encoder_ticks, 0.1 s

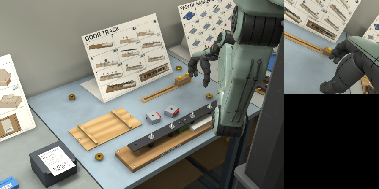R joints 35 9 112 19 -89 -27, 539 -225 964, -1 1 -100, 100 -6 -2, 71, tips 19 7 149, 31 99 150, 8 96 150, -13 48 79. Torso joints 736. Base. Camera -514 663 1812, 71 -41 -57, -48 -88 4
2449,2151,3317,2259,1034,1741,71,19,7,149,31,99,150,8,96,150,-13,48,79,736,0,0,2048

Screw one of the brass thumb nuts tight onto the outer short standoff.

2407,2220,3213,2200,1100,1816,54,19,18,149,31,88,150,8,91,150,-13,48,80,736,0,0,2048
